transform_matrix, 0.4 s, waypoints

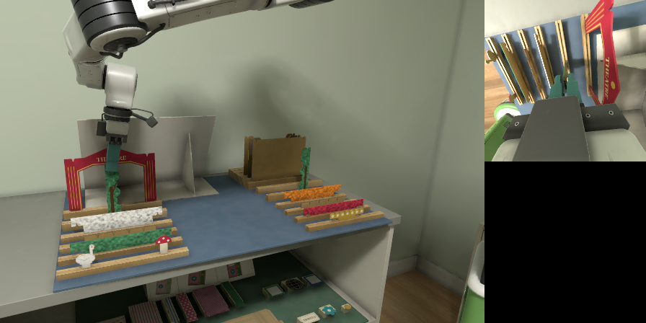R 791 163 169, 8 15 -99, 89 -46 0, 12. Base. Camera -15 637 427, 59 -76 -26, -78 -62 3
matrix: 0.456 0.886 0.079 0.791 0.873 -0.463 0.152 0.163 0.171 0.000 -0.985 0.169; gripper: 0.012
base: 0.000 0.000 0.000

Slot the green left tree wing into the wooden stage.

matrix: 0.456 0.886 0.080 0.791 0.873 -0.463 0.152 0.163 0.172 0.001 -0.985 0.165; gripper: 0.000
